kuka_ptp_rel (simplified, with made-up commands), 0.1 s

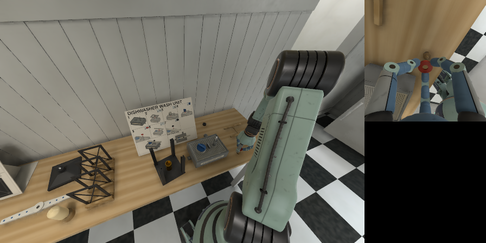R joints 56 31 119 13 26 130, 221 -361 59, 1 -1 -100, -95 31 -1, 26, tips 0 -21 146, 19 10 146, -19 11 146. Torso joints 290. Base. Camera 42 169 724, 61 -35 -71, -50 -86 0

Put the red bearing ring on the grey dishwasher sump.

PTP_REL {A1 -2.17, A2 -3.33, A3 0.70, A4 -1.02, A5 2.26, A6 -1.11}
GRIP(11.4)
